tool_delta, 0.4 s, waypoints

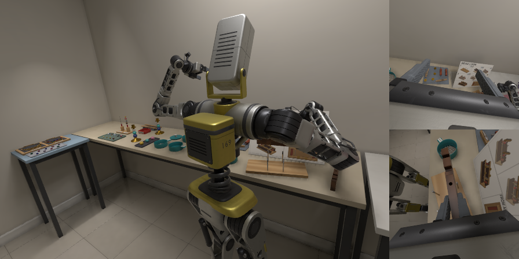R 423 418 991, -55 78 30, 47 0 88, 18. L 59 67 1228, 72 43 55, 66 -18 -73, 110. Base. Camera 592, -3 31 95, 99 11 0

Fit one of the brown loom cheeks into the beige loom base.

R503504535510499487482 L500500500
